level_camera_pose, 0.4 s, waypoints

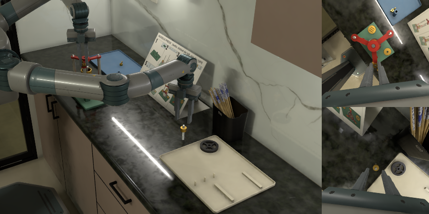R 110 1025 1588, 0 100 0, 88 1 -47, 47. L -355 918 1901, 0 100 0, 99 0 10, 16. Base. Camera 1140, 1 52 85, 100 -1 0
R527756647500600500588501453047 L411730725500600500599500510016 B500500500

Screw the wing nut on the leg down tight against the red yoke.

L411729725499600500599501514000
